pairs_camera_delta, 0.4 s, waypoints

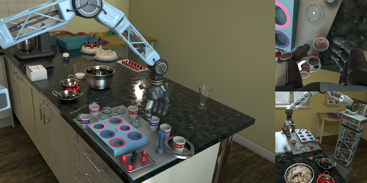R 91 122 1401, -3 90 43, 59 -33 74, 73, tips 0 -49 176, 30 47 178, 0 47 178, -30 47 178. Camera 782, 5 -91 -41

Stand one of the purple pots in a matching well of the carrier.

position x=-2 y=+28 z=+13 grip=+1 thumb thumb_x=+0 thumb_y=+0 thumb_z=+0 index index_x=+0 index_y=+0 index_z=+0 middle middle_x=+0 middle_y=+0 middle_z=+0 ring ring_x=+0 ring_y=+0 ring_z=+0
